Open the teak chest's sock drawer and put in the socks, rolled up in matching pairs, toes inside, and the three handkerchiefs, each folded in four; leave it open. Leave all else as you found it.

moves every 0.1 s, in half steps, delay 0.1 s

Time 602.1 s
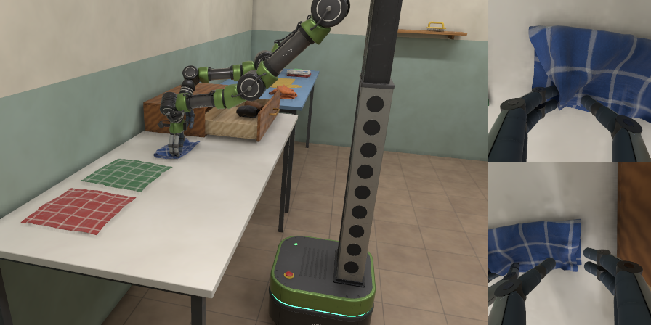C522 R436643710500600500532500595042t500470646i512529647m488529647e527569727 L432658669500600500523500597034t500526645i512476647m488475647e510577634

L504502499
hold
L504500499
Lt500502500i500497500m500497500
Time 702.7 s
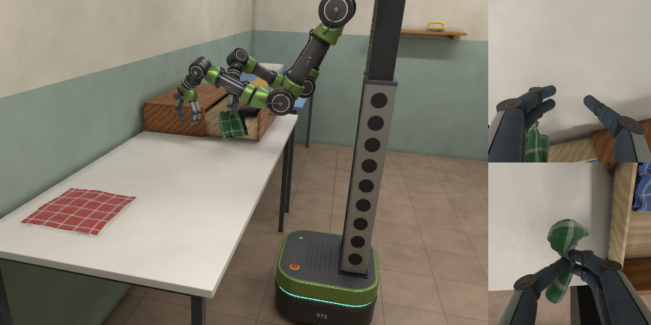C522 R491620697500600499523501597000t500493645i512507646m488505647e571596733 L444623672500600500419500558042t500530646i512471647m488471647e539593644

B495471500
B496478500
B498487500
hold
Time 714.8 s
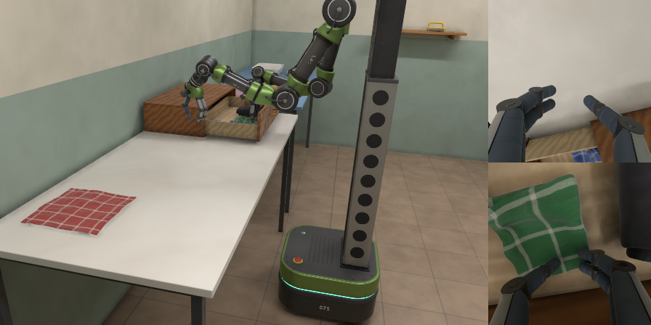C522 R518653790501600503532497595026t500478646i512521646m488521647e599602764 L449623683500600500419500558042t500530646i512471647m488471647e545593657

hold
R502504500
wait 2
R502494500
R502484500
R501468498
R500456498
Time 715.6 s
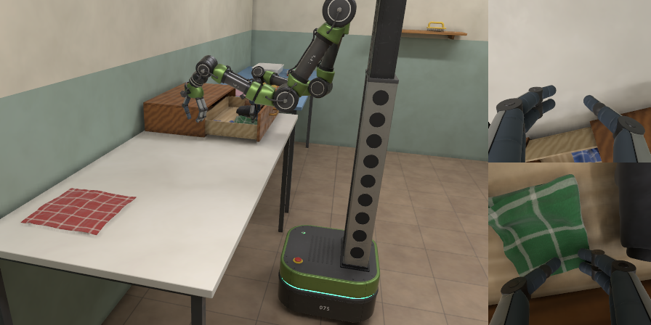C522 R518653790501600503532497595026t500478645i512521646m488521647e599602764 L449623683500600500419500558042t500530646i512471647m488471647e545593657

R487456499500498502500
R471466501501496504500
R454478505501496506500
R444490507501496506500
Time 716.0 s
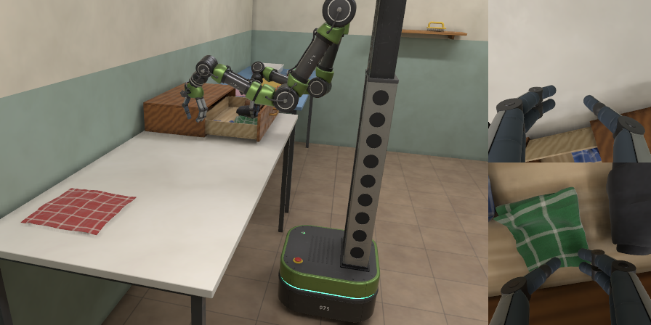C522 R516646790500600503531497595026t500478645i512521646m488521647e597602764 L449623683500600500419500558042t500530646i512471647m488471647e545593657

R439496511501496504500
R437498511501496506500
R439500511501496506500
R444506507502496508500
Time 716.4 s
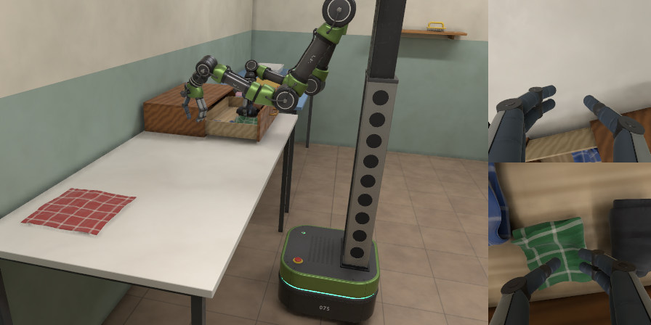C522 R506645791498600504529497596026t500478645i512521646m488521647e589600768 L449623683500600500419500558042t500530646i512471647m488471647e545593657

R460520506
R480534503
R494538501
R500532500
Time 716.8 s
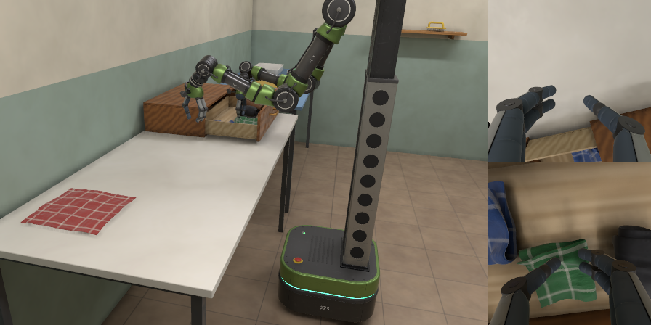C522 R498648793495600505527497596026t500478645i512521646m488521647e584598770 L449623683500600500419500558042t500530646i512471647m488471647e545593657

R502520500
hold
hold
hold
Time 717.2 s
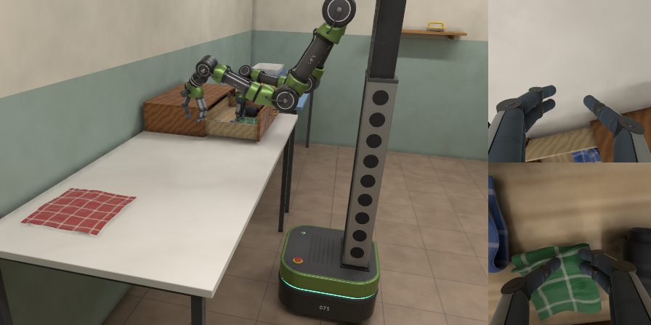C522 R498653793494600505527497596026t500478645i512521646m488521647e584598770 L449623683500600500419500558042t500530646i512471647m488471647e545593657

hold
R502500500
R502502500
hold
R502504500
R502504500
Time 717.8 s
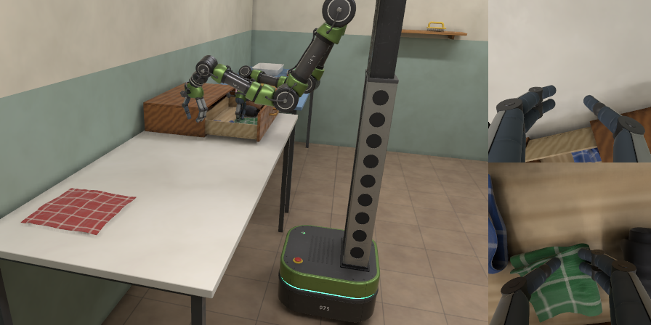C522 R498653793494600505527497596026t500478645i512521646m488521647e584598770 L449623683500600500419500558042t500530646i512471647m488471647e545593657

R502504500
R502504500
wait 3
R502490500 L503494503
R505474497502502500500t500499500i500501500m500501500 L504490509
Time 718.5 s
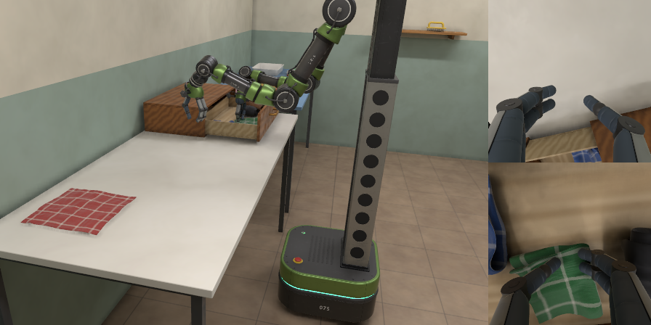C522 R498654793494600505527497596026t500478645i512521646m488521647e584598770 L449623683500600500419500558042t500530646i512471647m488471647e545593657

R507448494502504500500 L508482515
R508428490502508500500t500498500i500502500m500502500 L511478520500502500500t500501500i500499500m500499500
R509416486500516500500 L514472525
R508414482498524499500t500498500i500502500m500502500 L515470527500502500500
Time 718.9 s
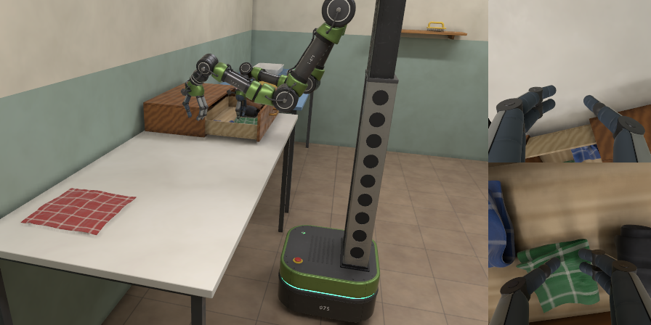C522 R498647792494600506529496596028t500477645i512522646m488522647e585598769 L450621685500600500419500558042t500530646i512471647m488471647e545593658

R507418480495532497500 L513468530500502500500
R505422476495538497500t500498500i500502500m500502500 L513468530t500501500i500499500
R504428472493542498500i500502500 L514468532500504500500
R503432468493542498500t500497500i500503500m500503500 L516468531
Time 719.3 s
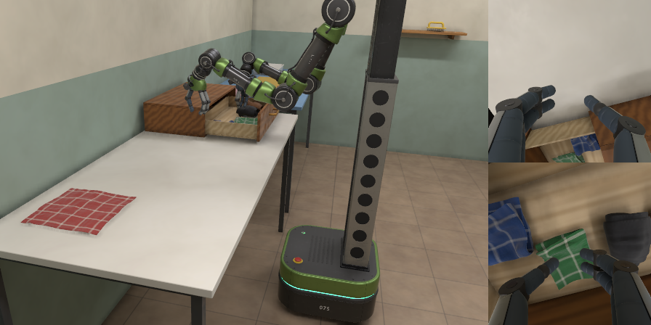C522 R499633789496600505544497590031t500475645i512524647m488524647e586599768 L452616690500600500420500559043t500531646i512471647m488470647e544593659

R502434467493542498500t500498500m500502500 L515468529
R499436463495542497500t500497500i500503500m500503500 L515468529500502500500i500499500m500499500
R495438462495544497500 L513468530500502500500
R488438458497544497500t500498500i500502500m500503500 L514468532t500501500
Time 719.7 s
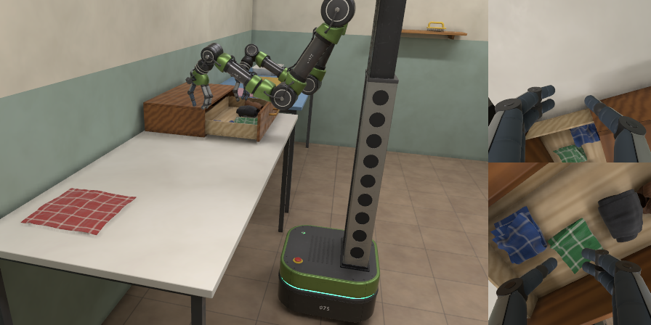C522 R499622783499600502565499576037t500472646i512526647m488526647e586599767 L454611695500600500420500561044t500531646i512470647m488470647e543592662

R475436455498544499500m500502500 L514468532500502500500m500499500
R461436450500542500500t500498500i500502500m500502500 L515468529500502500500
R448440447500540500500 L515468529
R435442444500540500500t500497500i500503500m500502500 L515468529500502500500i500499500m500499500
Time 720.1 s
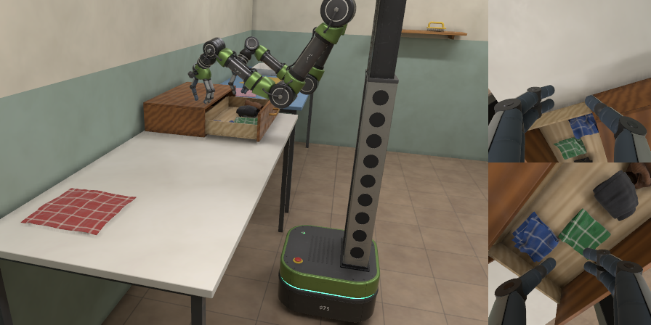C522 R496612776501600501582499557041t500470646i512528647m488529647e582598765 L456606700500600500421500562046t500532646i512469647m488469647e542591664

R429448445500538500500t500498500i500502500 L513468530500502500500
R423450445500536502500t500498500i500502500m500502500 L514468532500504500500
R426458450500532502500 L513470530
R431462453500528502500t500499500i500501500 L514472525t500501500i500499500
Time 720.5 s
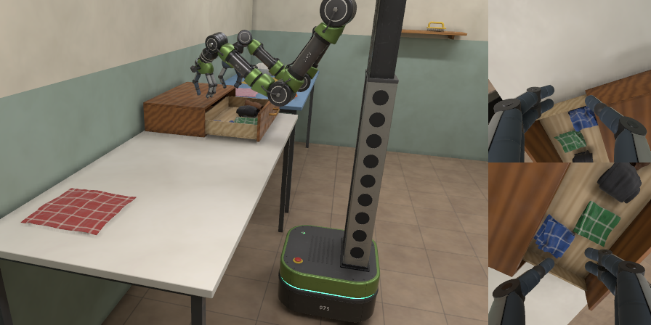C522 R484603767501600501593499538046t500468646i512531647m488531647e572594762 L458601705500600500422500563047t500532646i512469647m488469647e541590667

R445470462500522502500m500501500 L513478519
R458478471500516502500 L510482516
R475486483
L503494505500502500500
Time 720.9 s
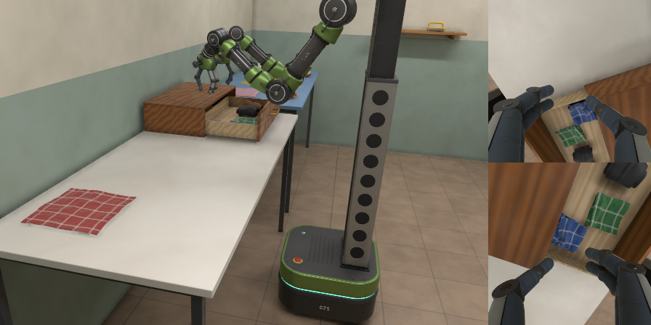C522 R473598760501600501597499524047t500467646i512531647m488532647e563589759 L460597709500600500423500563048t500533646i512468647m488469647e540589669

hold
hold
hold
hold
hold
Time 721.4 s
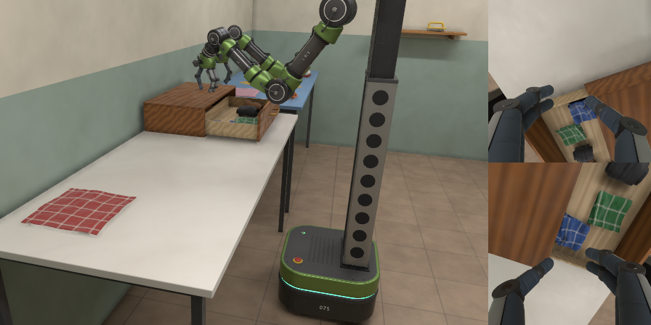C522 R472597760500600501597500522047t500467646i512531647m488532647e561588759 L460596710500600500423500564048t500533646i512468647m488469647e540589670

L501498498
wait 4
B500503500
B501508500
B502514500
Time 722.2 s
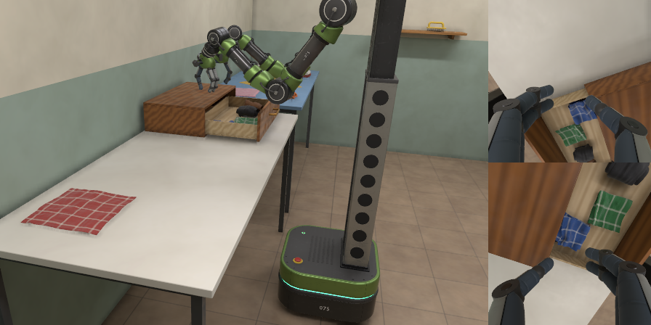C522 R472597759500600501597500522047t500467646i512531647m488532647e561588759 L460596709500600500423500564048t500533646i512468647m488469647e540589669

R501498494 L501500494 B502519500
B502524500
B503530500
B504535500
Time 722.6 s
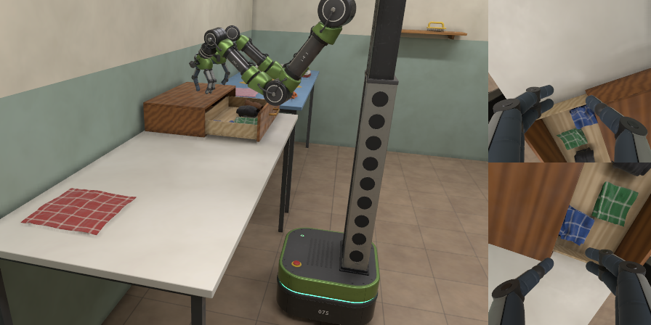C522 R469597751500600501597500522047t500467646i512531647m488532647e559588752 L457596701500600500423500564048t500533646i512468647m488469647e537589662

B504540500
B505544500
B505548500
B506553500
